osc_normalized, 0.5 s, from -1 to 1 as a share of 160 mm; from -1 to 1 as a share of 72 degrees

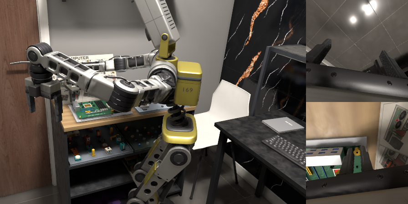R 587 -268 44, 0 0 -100, 65 -76 0, 15. L 432 444 332, 0 0 -100, -92 38 0, 110. Base. Camera 37 1290 798, 4 -91 -41, -99 -7 7

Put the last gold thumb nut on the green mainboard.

[-0.006, 0.000, 0.019, 0.000, 0.000, 0.000, 0.46, 0.000, 0.000, 0.000, 0.000, 0.000, 0.000, -1.00, 0.000, 0.000, 0.000]
